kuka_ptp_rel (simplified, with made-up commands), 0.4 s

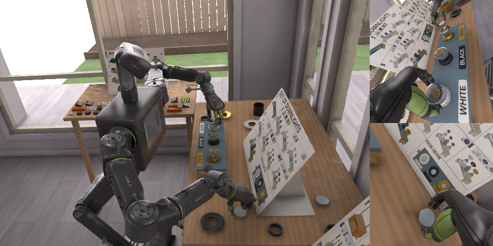R joints 79 54 -93 113 64 -49 27, 470 -143 847, -1 -1 -100, 77 64 -1, 53, tips 15 13 124, 24 81 126, 6 81 126, -10 40 65, -21 39 59. L joints 95 115 -95 135 104 -58 -28, 274 352 923, 0 1 -100, -73 69 0, 53, tips 15 -13 125, 24 -81 126, 6 -81 126, -10 -40 66, -21 -39 59. Torso joints 369. Base. Camera 567 -977 1752, -27 81 -52, 96 27 -8

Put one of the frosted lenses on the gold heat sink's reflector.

R: PTP_REL {A1 -1.35, A2 -0.21, A3 -0.34, A4 -0.43, A5 -1.57, A6 0.98, A7 0.43}
R: GRIP(39.6)
R: SET_thumb({thumb_x 0.1, thumb_y -1.9, thumb_z 0.0})
R: SET_index({index_x 0.0, index_y -4.7, index_z 0.0})
R: SET_middle({middle_x 0.0, middle_y -5.6, middle_z 0.0})
L: GRIP(52.8)
